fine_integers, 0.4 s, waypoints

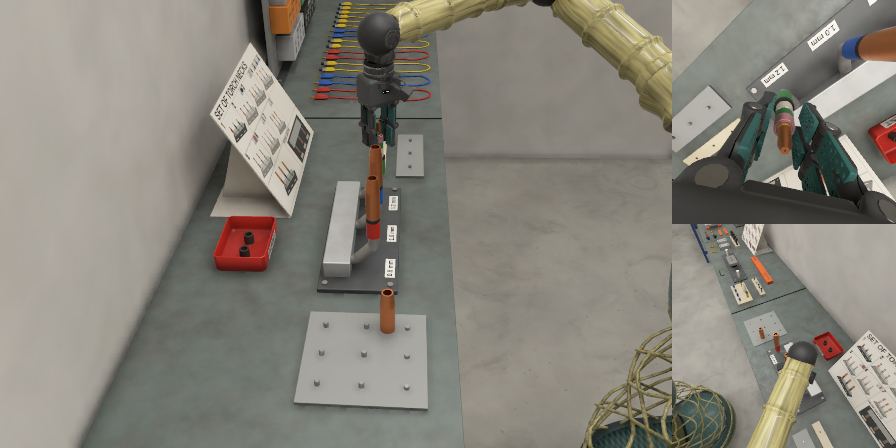R 690 -434 184, 1 0 -100, 89 46 1, 29. Base. Camera 825 869 879, -2 -82 -58, -100 6 -5
69010,-43362,18359,16339,26726,75,2906,0,0,0

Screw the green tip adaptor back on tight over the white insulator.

69042,-43364,18378,4025,31056,33,2819,23,8,2
